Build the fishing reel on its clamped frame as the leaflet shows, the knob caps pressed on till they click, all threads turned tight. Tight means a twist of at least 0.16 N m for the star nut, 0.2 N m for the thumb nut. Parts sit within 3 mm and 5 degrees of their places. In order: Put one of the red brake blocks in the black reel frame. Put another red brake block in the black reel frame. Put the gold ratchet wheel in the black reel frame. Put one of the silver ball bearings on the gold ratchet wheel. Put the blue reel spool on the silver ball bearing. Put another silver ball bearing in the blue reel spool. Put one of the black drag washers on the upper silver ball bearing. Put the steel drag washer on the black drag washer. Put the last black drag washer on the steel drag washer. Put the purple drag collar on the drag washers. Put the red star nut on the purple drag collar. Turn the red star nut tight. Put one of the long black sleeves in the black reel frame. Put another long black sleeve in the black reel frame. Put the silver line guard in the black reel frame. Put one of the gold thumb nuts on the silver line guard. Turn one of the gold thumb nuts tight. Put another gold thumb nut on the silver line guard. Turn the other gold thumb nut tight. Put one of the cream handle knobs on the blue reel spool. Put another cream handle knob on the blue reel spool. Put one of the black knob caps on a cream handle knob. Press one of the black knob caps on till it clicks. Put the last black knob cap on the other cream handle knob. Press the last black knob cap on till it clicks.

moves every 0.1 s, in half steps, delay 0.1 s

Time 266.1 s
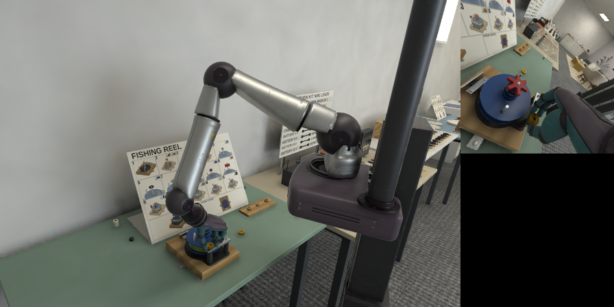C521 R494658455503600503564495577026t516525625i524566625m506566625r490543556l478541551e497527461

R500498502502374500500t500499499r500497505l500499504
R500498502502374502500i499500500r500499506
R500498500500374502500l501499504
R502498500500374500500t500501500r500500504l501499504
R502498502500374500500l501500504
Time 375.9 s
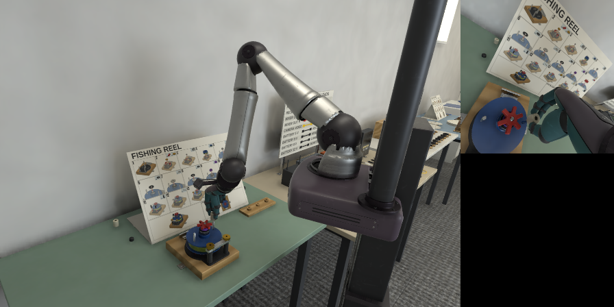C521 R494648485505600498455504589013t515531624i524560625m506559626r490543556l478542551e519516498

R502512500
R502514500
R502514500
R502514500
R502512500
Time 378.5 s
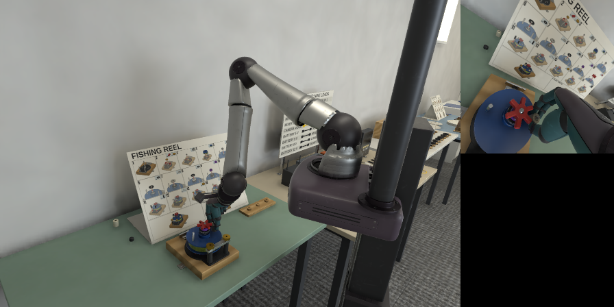C521 R495658483505600499455504589013t515531624i524560625m506559626r490543556l478542551e514527500

R504500498t500506498i500498499m500497499
R504500496t499500500i500499500m500499500
Rt500498500i500502500m500502500
Rt500496500i500504500m500504500
R502498498500502500500t500493500i500508500m500510500r500499502l500499501
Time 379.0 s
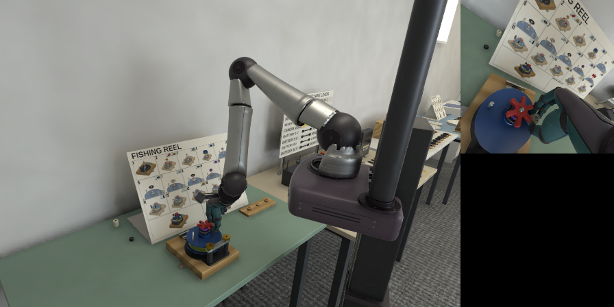C521 R496658483505600498455504589017t515529625i524561625m506560626r490543556l478542551e514528500

Rt500495500m500510499r500500504l501497503
R502498500t500498500m500506500r500499504l501498505
R502494500m500501500r500497504
R502474500r500497504l500500502
R502448500r500499505l500500502
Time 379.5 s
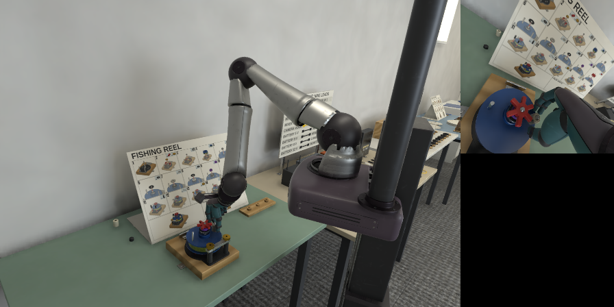C521 R496658483505600498456504590030t514524625i524569625m506570626r490541561l479539555e514527500

R502418502e544416490
R504400500l500500502e558398485
R502392500e568392477
R502398500l501500502
R502414500
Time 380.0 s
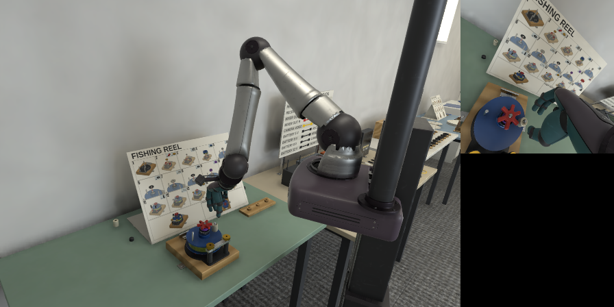C521 R496641483505600499456503590030t515524625i524569625m506569625r490540566l478539558e523510497

R504430500
R502456500
hold
hold
hold
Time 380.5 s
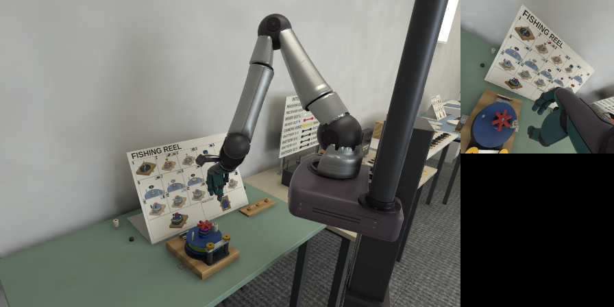C521 R496627483505600499456504589030t515524625i524569625m506569625r490540566l479539559e533496491

hold
B500501499
B504507490
B511517473
B519529455
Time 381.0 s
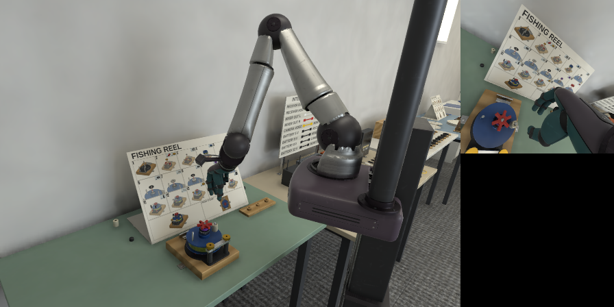C521 R496627483505600498456504590030t515524625i524569625m506569625r490540566l479539559e533496491

B524536443
B526539440
B525536443
B520529454
B512518470
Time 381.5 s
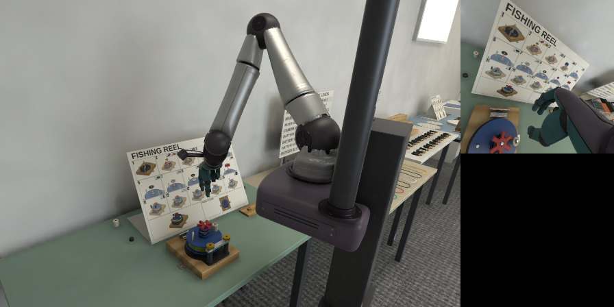C521 R485627491505600498477504597030t515524625i524569625m506569625r490540566l479539559e523496491

hold
hold
hold
hold
hold
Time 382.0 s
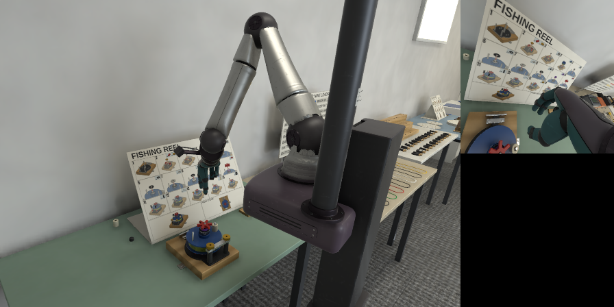C521 R485627493504600497480504598030t515524625i524569625m506569625r490540566l479539559e523496492

hold
hold
hold
R504498500
hold
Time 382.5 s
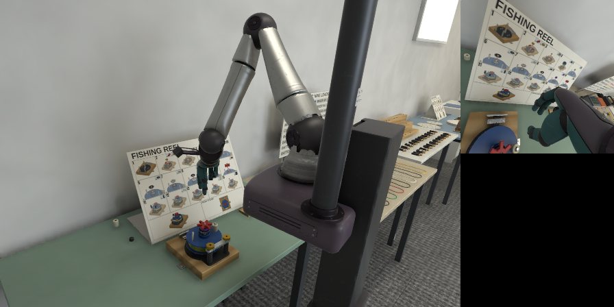C521 R484627493505600497480504598030t515524625i524569625m506569625r490540566l479539559e523496492

hold
R502502500
R502512500e500514500
R502528500e500530500
R502540498e502542498
R502540498e502542498
R502528500e502530498
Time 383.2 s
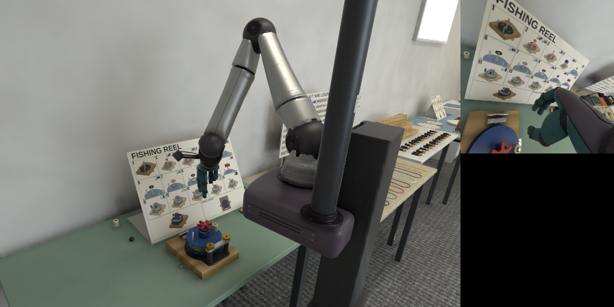C521 R484633493505600497480504598030t515524625i524569625m506569625r490540566l479539559e523502492

hold
hold
hold
R484504480t500498500i500502500m500502500
R464506458500498500500
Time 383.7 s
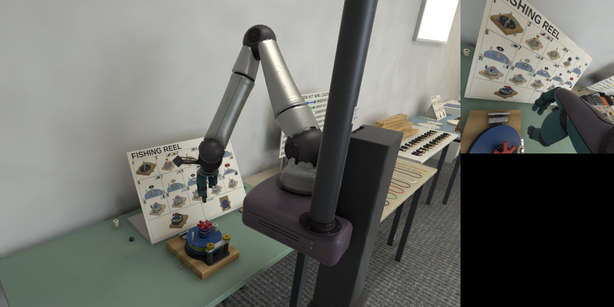C521 R484635493505600497480504598030t515524625i524569625m506569625r490540566l479539559e522504491

R441510433i500502500
R427512421502496502500
R419516411t501500500
R417516407500496502500e416548473
R411516409500496502500e418552471
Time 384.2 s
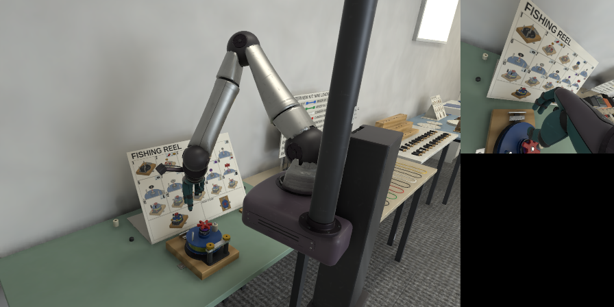C521 R469638478504600498478503598034t515523625i524571625m506571625r490540566l479539559e506512487

R405516417
R395518435500496502500
R388520455500496502500
R382520485
R382518515500496502500
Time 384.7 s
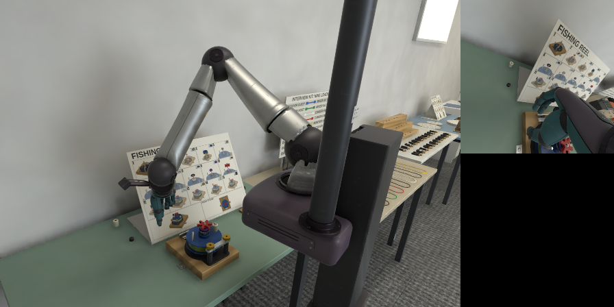C521 R448642463503600498476502597034t515523625i524571625m506571625r490540566l479539559e493521481

R388516545
R395514567502496504500
R403514583502496504500
R409512591502496504500
R411512595500496504500
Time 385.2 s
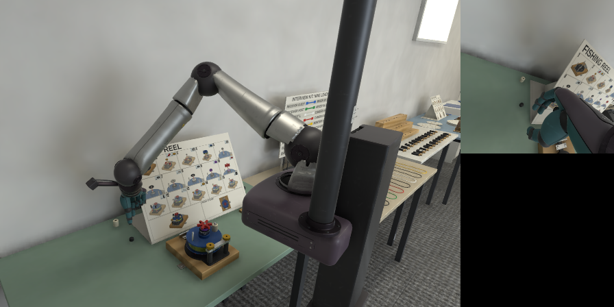C521 R421646474503600499473502596034t515523625i524571625m506571625r490540566l479539559e486534482

R413512595
R413518595502496504500
R415526593
R421540587502496504500
R431552577
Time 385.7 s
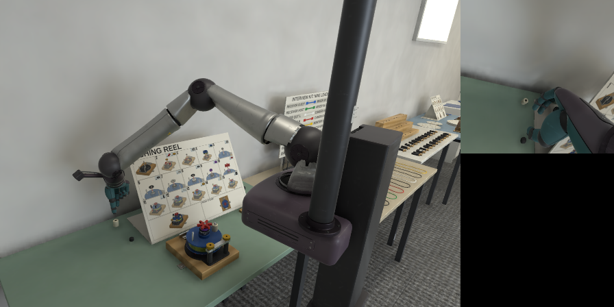C521 R401651495502600499471501596034t515523625i524571625m506571625r490540566l479539559e482549484

R451564557500496504500
R472570538
R488564518502498502500
R500552510
R514536522
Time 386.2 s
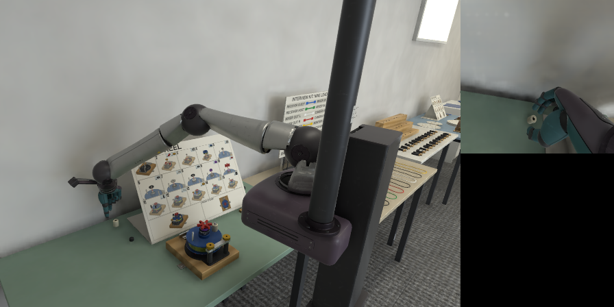C521 R392664504501600499469501595034t515523625i524571625m506571625r490540566l479539559e479564482

R528526540
R530524544
R524526532
R512520514
hold
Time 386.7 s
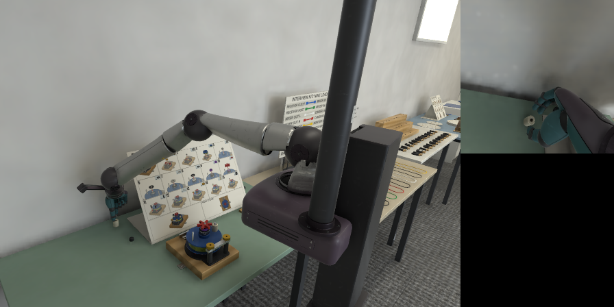C521 R396671511501600500469500595034t515523625i524571625m506571625r490540566l479539559e480568485

hold
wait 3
R504496500
hold
R504496502
hold
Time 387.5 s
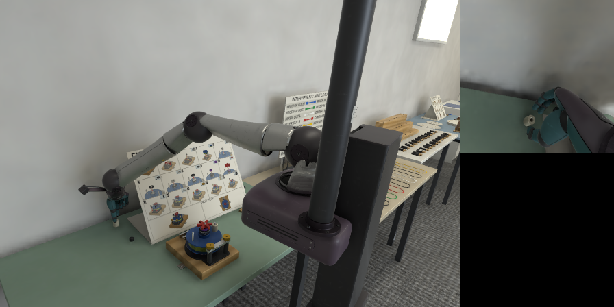C521 R396672512500600500469500595034t515523625i524571625m506571625r490540566l479539559e480569485

hold
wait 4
R502512500
R502526500500500502500
R502534500
R504530500
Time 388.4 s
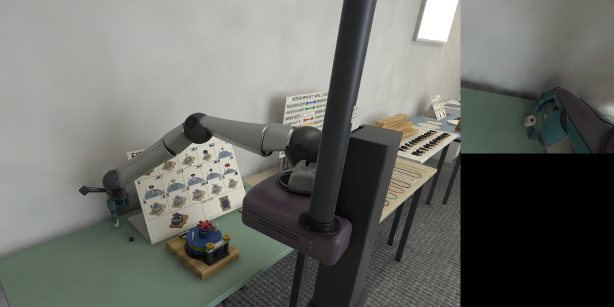C521 R396675512500600500469500595034t515523625i524571625m506571625r490540566l479539559e480572485

hold
R504506500
hold
hold
Rt500506500i500495500m500495500
hold
